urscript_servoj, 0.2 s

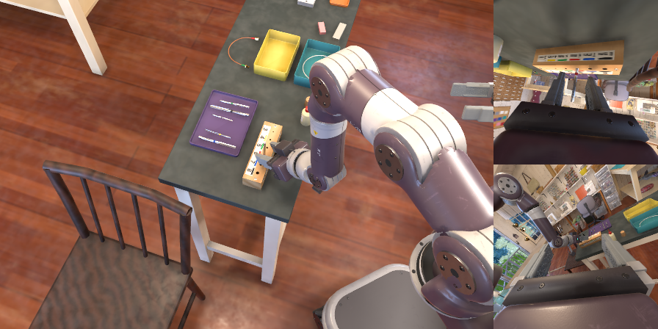R joints 33 20 82 86 -90 -86 -162, 350 -109 278, 54 84 -7, 74 -51 -44, 94. L joints 4 76 13 103 11 -61 3, 518 257 73, 73 21 -65, -29 96 -1, 40. Torso joints 862. Camera 39 533 1041, 43 -20 -88, -43 -90 -1
servoj([0.5689, 0.3416, 1.4399, 1.4940, -1.5628, -1.5010, -2.8262]) # right
rq_move(0) # right
servoj([0.0697, 1.3347, 0.2203, 1.7896, 0.1849, -1.0688, 0.0592]) # left
rq_move(147) # left
set_torso([0.862])

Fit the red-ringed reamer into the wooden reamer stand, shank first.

servoj([0.0707, 1.3306, 0.2218, 1.7949, 0.1836, -1.0697, 0.0598]) # left
